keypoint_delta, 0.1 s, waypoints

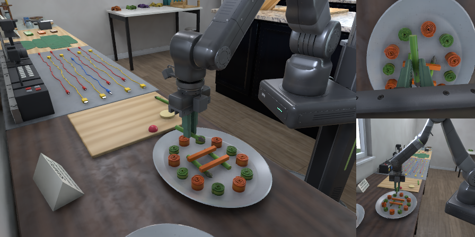R 24 371 594, 0 100 0, 70 0 72, 12. Camera 461, -1 49 87, 100 2 0

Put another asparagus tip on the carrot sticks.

R516505479501499504499499494
